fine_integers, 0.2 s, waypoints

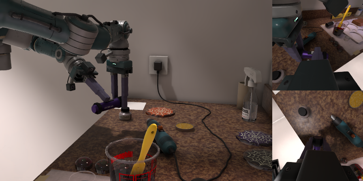R 426 -93 99, 0 0 -100, 26 -97 0, 32. L 364 -113 128, 23 -84 -50, -93 -34 15, 0. Camera 0 -880 359, 51 82 -24, 85 -53 0
42590,-9345,9923,-31127,-4046,-72,3232,36437,-11322,12815,19054,-12097,9640,0

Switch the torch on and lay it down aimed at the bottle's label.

42559,-9353,9966,-31118,-4016,-32,15,37419,-11018,12819,19083,-12101,9641,0
